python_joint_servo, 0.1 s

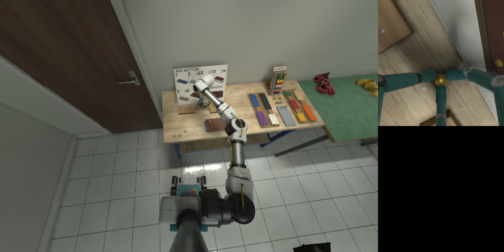R joints 90 14 -79 54 80 -94 93, 771 -118 855, 0 0 -100, 60 -80 0, 14, tips 0 -13 199, 11 6 199, -12 7 199. Torso joints 277. Base. Camera 128 -4 1780, 44 0 -90, 1 -100 0
arm.servo_j([1.565, 0.248, -1.387, 0.950, 1.390, -1.635, 1.620])
arm.gripper.move(0.014)
arm.move_thumb(0.000, -0.013, 0.199)
arm.move_index(0.011, 0.006, 0.199)
arm.move_middle(-0.012, 0.007, 0.199)
torso.move(0.277)
base.move(0.000, 0.000, 0.000)

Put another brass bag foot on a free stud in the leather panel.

arm.servo_j([1.576, 0.336, -1.368, 1.125, 1.381, -1.652, 1.709])
arm.gripper.move(0.000)
arm.move_thumb(0.000, -0.008, 0.197)
arm.move_index(0.004, 0.002, 0.197)
arm.move_middle(-0.005, 0.003, 0.196)
